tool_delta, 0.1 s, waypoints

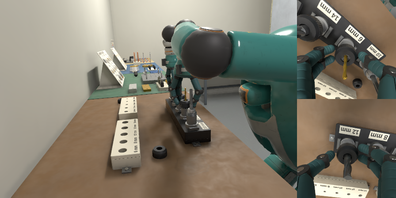R 97 212 924, 0 100 0, 30 0 -96, 44, tips 0 -31 145, 12 30 146, -12 30 147. L 116 213 688, -2 100 0, 66 1 -76, 45, tips 0 31 145, 12 -30 146, -12 -31 147. Base. Camera 1175, -2 27 96, 100 7 0

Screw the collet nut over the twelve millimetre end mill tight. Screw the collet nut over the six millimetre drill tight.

R499501500500500398502t500500500i500501500m500500500 L500500499499498398501t500500500i500500500m500500500 B500500500
